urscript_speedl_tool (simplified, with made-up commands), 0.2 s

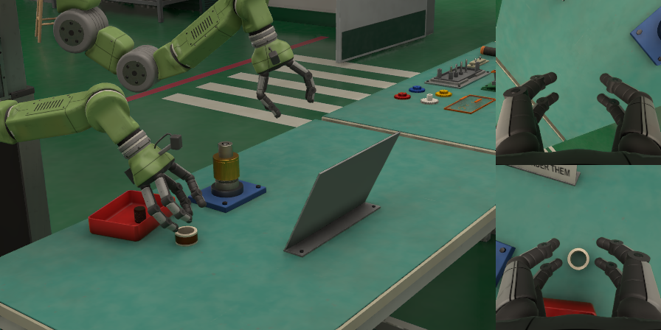R -139 639 1449, 57 80 -19, -31 0 -95, 55, tips 19 -36 146, 18 35 146, -18 35 146, -18 -36 146. L 82 529 1799, 37 92 -8, -93 37 -9, 64, tips 19 40 147, 18 -40 146, -18 -41 147, -18 40 146. Base. Camera 700, -1 35 94, 100 3 0

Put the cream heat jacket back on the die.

right: speedl(in_tool([0.000, 0.000, 0.000, 0.00, 0.00, 0.00]), a=5)
right: rq_move(143)
right: set_thumb([0.000, 0.000, 0.000])
right: set_index([0.000, 0.000, 0.000])
right: set_middle([0.000, 0.000, 0.000])
right: set_ring([0.000, 0.000, 0.000])
left: speedl(in_tool([-0.108, -0.149, 0.035, 0.34, 0.04, -0.31]), a=5)
left: rq_move(124)
left: set_thumb([0.000, 0.000, 0.000])
left: set_index([0.000, 0.000, 0.000])
left: set_middle([0.000, 0.000, 0.000])
left: set_ring([0.000, 0.000, 0.000])
set_base([0.000, 0.000, 0.00])
